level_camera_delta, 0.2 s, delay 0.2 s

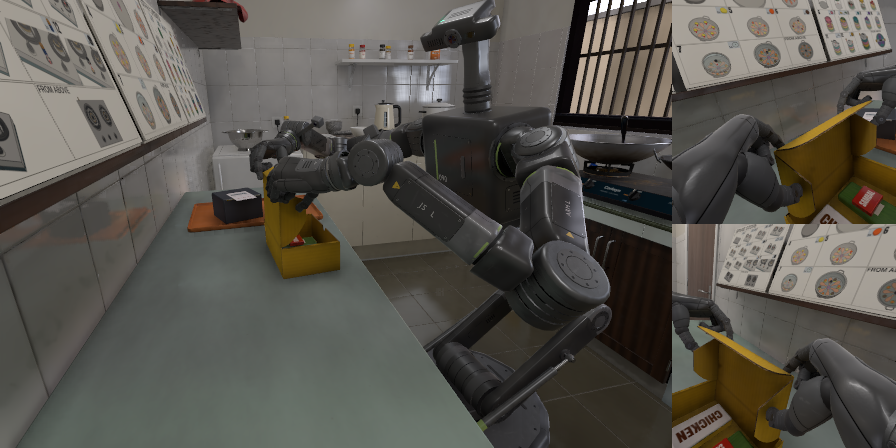R -160 181 863, 5 75 -66, -65 -48 -59, 29, tips 14 16 124, 15 77 125, 7 44 74, -10 40 66, -21 39 60. L -100 184 689, -37 75 54, 88 47 -5, 29, tips 15 -16 125, 15 -77 125, 6 -43 74, -10 -41 66, -22 -39 60. Base. Camera 1169, 0 33 95, 100 1 0

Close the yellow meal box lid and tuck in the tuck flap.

R503499499497498506499t502500499i500500500m500500500r500500501l500500499 L501499503499502507499t501500500m499500499r500500499l501500499 B500500500
